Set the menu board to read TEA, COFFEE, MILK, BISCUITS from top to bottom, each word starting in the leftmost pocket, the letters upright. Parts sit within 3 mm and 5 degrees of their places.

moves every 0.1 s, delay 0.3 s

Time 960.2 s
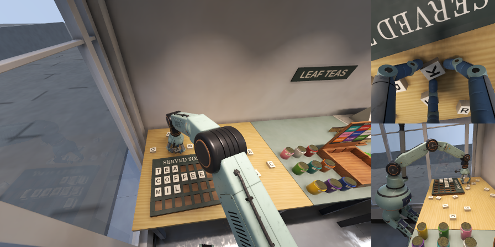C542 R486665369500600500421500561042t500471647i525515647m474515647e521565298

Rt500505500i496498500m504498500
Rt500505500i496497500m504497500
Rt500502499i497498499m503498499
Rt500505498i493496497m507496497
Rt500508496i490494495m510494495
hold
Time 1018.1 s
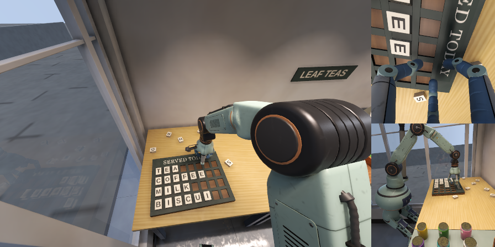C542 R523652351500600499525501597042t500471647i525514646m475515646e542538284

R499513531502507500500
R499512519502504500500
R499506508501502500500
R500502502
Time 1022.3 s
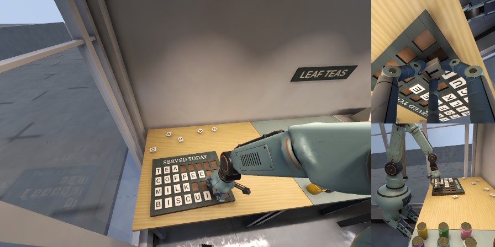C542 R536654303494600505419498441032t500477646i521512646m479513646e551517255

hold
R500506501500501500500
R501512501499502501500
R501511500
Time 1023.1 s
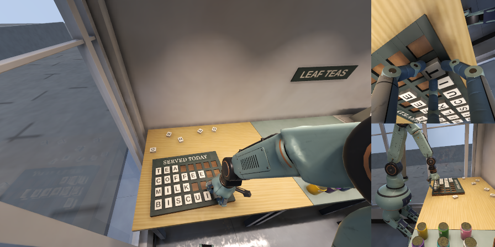C542 R536659302493600504422497438032t500477646i521512646m479513646e550519259

R500502500
Rm509493496
hold
hold
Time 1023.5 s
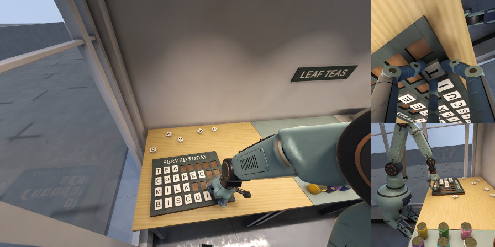C542 R537660301493600504422497438032t500477646i521512646m479513646e550520260

Rt500504499i496497499m505496498
R500500500500499500500t500501500i499500500m501500500
Rt500498500i502501500m498501500
R500499500t500496500i503502500m497502500
R500494500
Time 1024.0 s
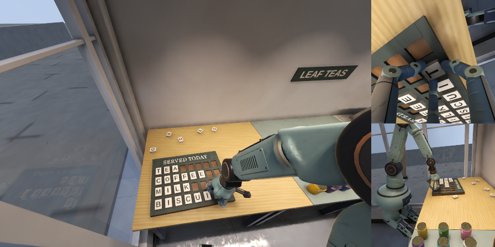C542 R537660302493600504422497437033t500476647i521512646m478513646e550520260

R501488501
R506486509499503499500t500498500
R511488519498507497500i501500500m499500500
R518490532497511496500
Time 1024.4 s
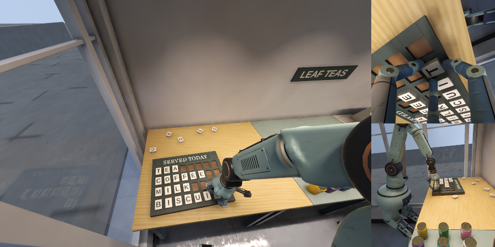C542 R537657302493600504422497437040t500473647i524514646m476515646e551519257

R524492542497515495500t500499500
R526495545498516496500i501501500
R527498546499516498500
R528500547500517500500
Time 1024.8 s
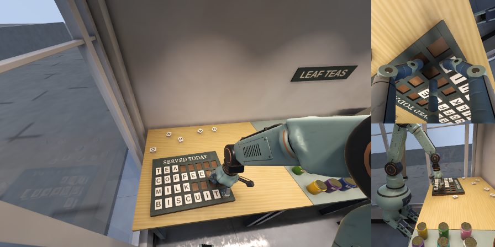C542 R544652315498600500413499450042t500471647i525514646m475515646e552521261

R527502544501516500500
R523507539501514499500
R519511532501512499500
R513513523501508500500
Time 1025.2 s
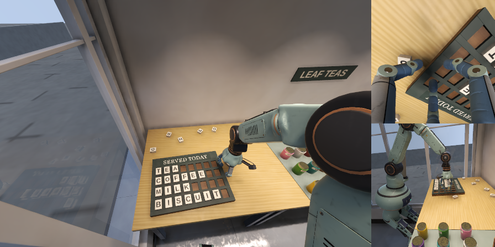C542 R556652335499600499404499474043t500471647i525515646m475515646e555528273

R508512513501504500500
R504506506501502500500
hold
hold
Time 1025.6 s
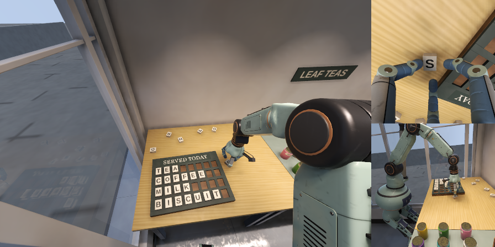C542 R563658346500600500401500486043t500471647i525515646m475515646e558535282

hold
R499509500
R499517500
R500517500
R500511500
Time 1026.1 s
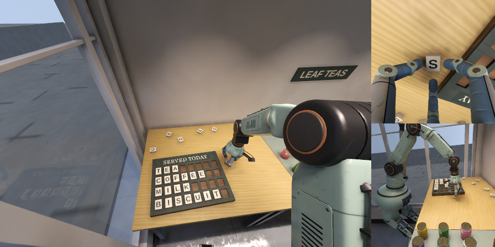C542 R563658346500600500401500487043t500471647i525515646m475515646e558536283

R500505500
hold
hold
hold
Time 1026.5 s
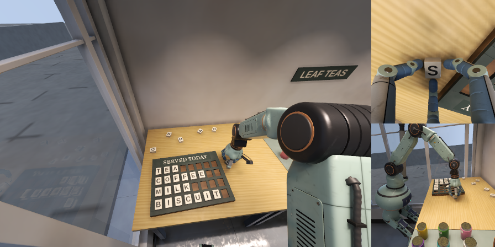C542 R563664346500600500401500487043t500471647i525515646m475515646e558539285

Rt500505500i497498500m504498500
hold
Rt500505500i497498500m504498500
Rt500505500i497498500m504498500
Rt500501500i497498500m501499500
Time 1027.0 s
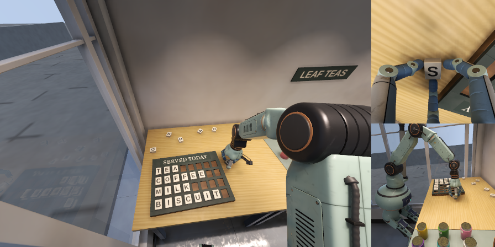C542 R563665346500600500401500487037t500474647i523514646m477513646e558539285

Rt500503499i497498499m503498499
Rt500506497i493496497m508495496
Rt500508497i491495496m510494496
R500494500
R500483500t500507497i491494496m509495496
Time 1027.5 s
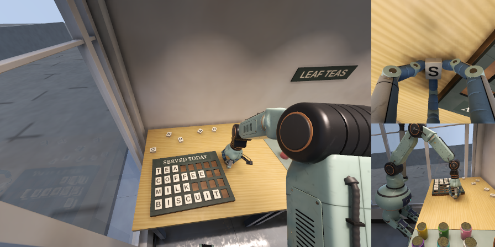C542 R563665346500600500401500487034t500476647i522513646m479513647e558539285

R499475498500505500500
R498474494500513500500
R496478490500524500500t500508497
R494485485499536500500i490494496
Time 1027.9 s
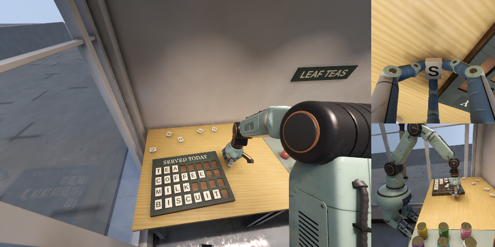C542 R563658346500600500400500490031t500477646i521513646m480512646e558536282

R493492482499543500500
R494496482500546500500m508495496
R494498482500546501500
R493499481500546501500
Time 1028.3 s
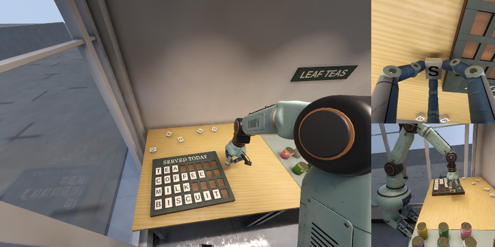C542 R561652341500600500405500531031t500477646i521513646m481512646e557531277

R493499481500546500500
R493499481499546501500
R493499482500546501500
R493500482500546501500
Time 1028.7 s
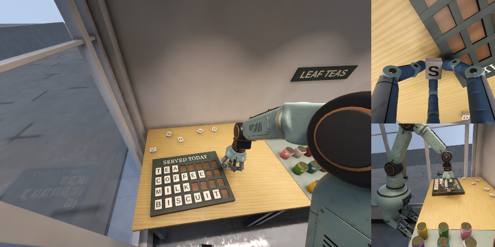C542 R557651331501600500455500589031t500477646i521513646m481512646e555526270

R493500481500546501500
R494500482500545502500
R493501481500545503500
R493501482500545503500
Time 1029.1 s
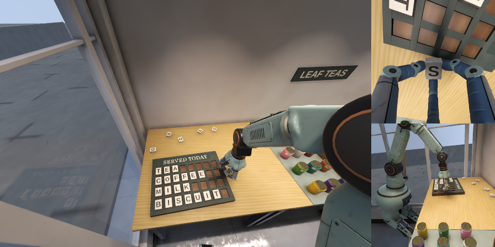C542 R555650324500600500515500599031t500477646i521513646m481512646e555523266

R493501481500546503500
R494501481500546503500
R494502481499546503500
R493502481499546504500
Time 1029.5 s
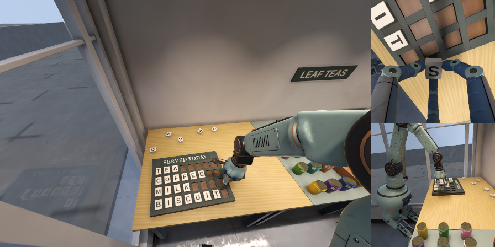C542 R551651315497600502580501560031t500477646i521513646m481512646e554520259

R493504483499542504500i491493496m508495497
R495506485499537503500
R496507488498529502500
R497507493499518502500
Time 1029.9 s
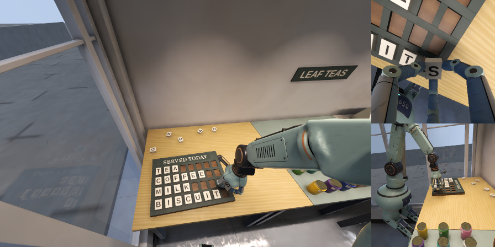C542 R549651308495600504600505504031t500477646i521513646m481512646e554518255

R498505497500509501500
hold
R500501500
R500501500500500500500
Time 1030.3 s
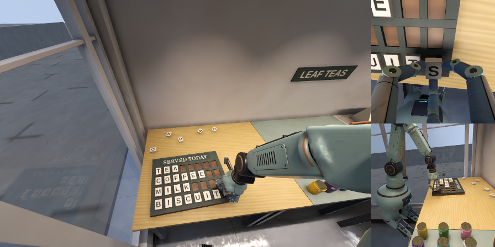C542 R547655303493600505594508466031t500477646i522512646m480512646e554517255

R500500500
hold
R500503500
R500509500499500500500
R500511500
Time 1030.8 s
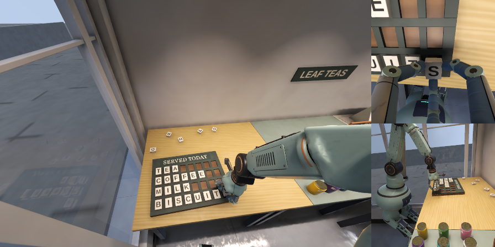C542 R547655303493600505594508466031t500477646i522512646m480512646e554518255

R501508501499499499500
R501505500
R501503499500500500500
R501502499
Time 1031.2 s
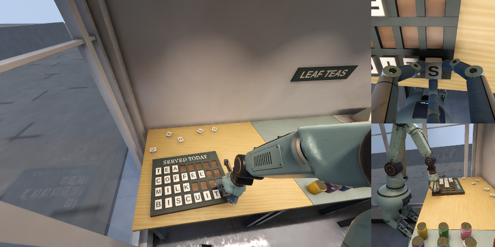C542 R547658303494600504594507466031t500477646i522512646m480512646e553519259

R501502499
R500502500
R500501500
hold
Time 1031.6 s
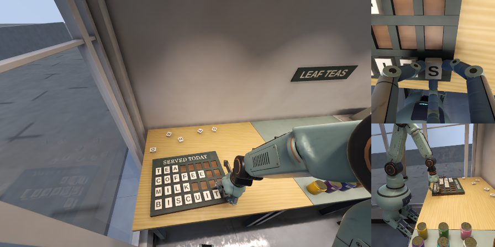C542 R548660303494600504594507466031t500477646i522512646m480511646e554520260

hold
Rt500504499i495496498m504498499
R500500500500499500500t500499500i499500500m500500501
Rt500498500i502501500m498501500
R500499500t500496500i504502500m496502500
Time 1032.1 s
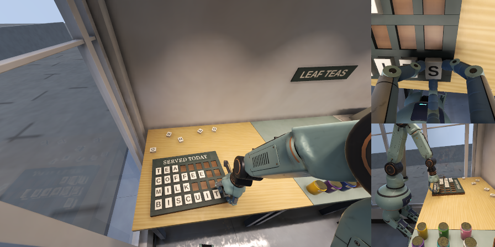C542 R548660303494600504594507466031t500477646i522512646m481511646e554520260

R500494500
R500486500i502501500
R500473500499500499500i499500500m499501500
R500463500498500497500t500499500i499500500m498501500
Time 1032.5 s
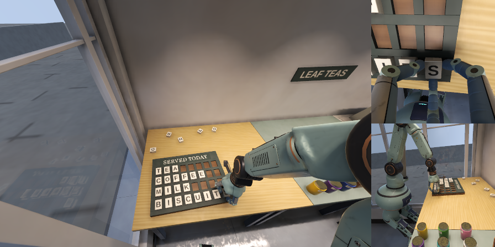C542 R548660303494600503594507467036t500474647i524513646m479512646e554520260

R500458500498500496500t500499500
R500459500498500497500t500499500i501500501
R500465500498500498500
R500474499
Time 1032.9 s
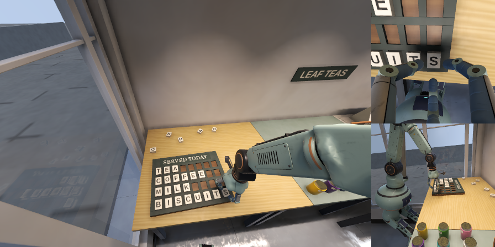C542 R548646303497600502594504467040t500472647i525514646m476514646e553514246

R500486500499500499500
hold
hold
hold
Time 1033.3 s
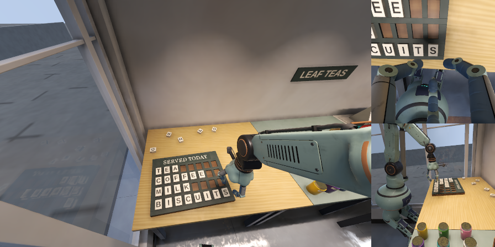C542 R548632303500600500594500467042t500471647i526514647m475514646e554512237

hold
hold
hold
hold
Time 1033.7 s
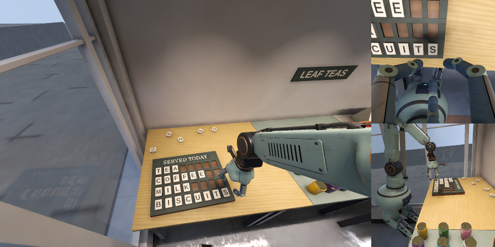C542 R548632303500600500594500467042t500471647i526514647m475514646e554512237

hold
hold
hold
hold
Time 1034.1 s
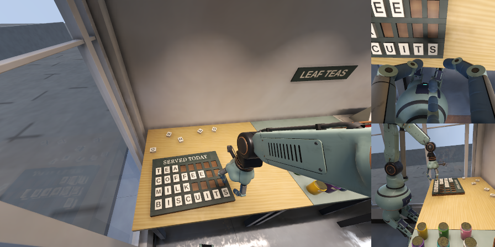C542 R548632303500600500594500467042t500471647i526514647m475514646e554512237

hold
hold
hold
hold
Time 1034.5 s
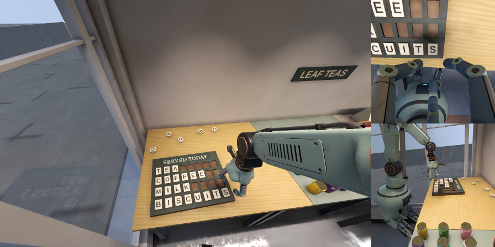C542 R548632303500600500594500467042t500471647i526514647m475514646e554512237

done
